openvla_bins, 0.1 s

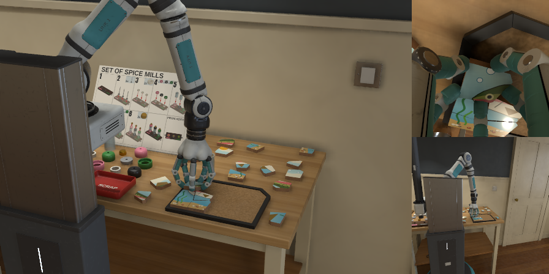R -41 145 1555, -7 96 29, 54 28 -79, 48, tips 0 -32 146, 30 -10 146, 20 28 147, -17 24 146, -30 -10 146. Base. Camera 781, -1 -92 -40

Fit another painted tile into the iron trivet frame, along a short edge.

128 128 128 128 128 128 53 128 128 128 128 128 128 128 128 128 128 128 128 128 128 128 128 128 128
